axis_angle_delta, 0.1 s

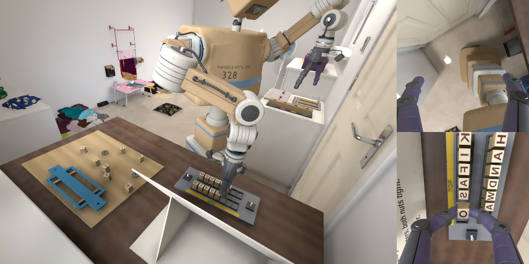R 424 -292 806, 0 0 -100, -49 87 0, 11, tips 0 -14 145, 0 14 146. L 308 201 1090, 0 0 -100, 0 -100 0, 126, tips 0 75 146, 0 -74 147. Base. Camera 693 -632 1292, -68 50 -54, 54 84 10

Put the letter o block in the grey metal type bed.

right position: 0.1 0.0 -1.3; rotation: 0.69 0.67 -0.28 1.9; gripper: 0.0; thumb: 0.0 2.8 -1.6; index: 0.0 -4.3 -3.0
left position: 0.0 0.0 0.0; rotation: 0.46 -0.89 0.01 0.1
